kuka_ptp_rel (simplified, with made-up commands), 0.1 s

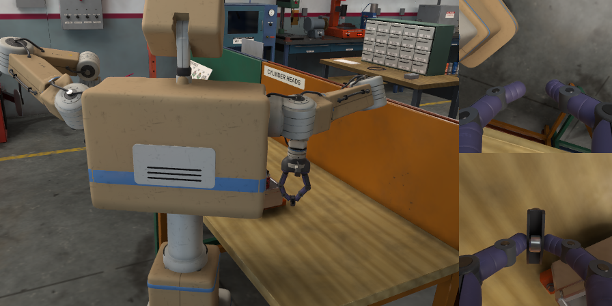R joints 101 52 -117 133 -71 -8 79, 273 -312 98, 0 0 -100, 2 100 0, 11, tips 0 -14 145, 0 13 145. L joints 129 58 -124 134 -77 14 37, 284 351 201, 0 0 -100, 56 83 0, 18, tips 0 18 146, 0 -17 146. Torso joints 594. Base. Camera -1005 -193 750, 93 7 -37, 9 -100 3

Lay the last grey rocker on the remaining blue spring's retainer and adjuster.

R: PTP_REL {A1 4.89, A2 -2.54, A3 -1.11, A4 -0.94, A5 0.84, A6 4.56, A7 4.00}
R: GRIP(0.0)
L: GRIP(18.4)
